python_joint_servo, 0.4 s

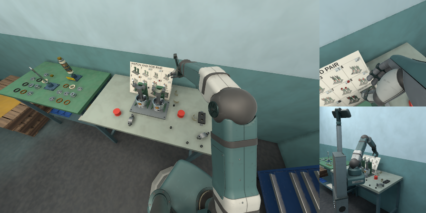R joints -47 39 76 27 87, 531 565 328, -13 75 -65, 86 -25 -45, 23, tips 16 28 124, 24 66 125, 7 66 126. Torso joints 701. Base. Head 40 55. Camera -5 219 842, 44 37 -82, 64 -77 0
arm.servo_j([-0.828, 0.689, 1.319, 0.475, 1.523])
arm.gripper.move(0.023)
arm.move_thumb(0.016, 0.028, 0.124)
arm.move_index(0.024, 0.066, 0.125)
arm.move_middle(0.007, 0.066, 0.126)
torso.move(0.701)
base.move(0.000, 0.000, 0.000)
head.move(0.699, 0.961)

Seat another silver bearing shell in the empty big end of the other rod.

arm.servo_j([-0.759, 0.951, 1.180, 0.298, 1.116])
arm.gripper.move(0.022)
arm.move_index(0.024, 0.066, 0.126)
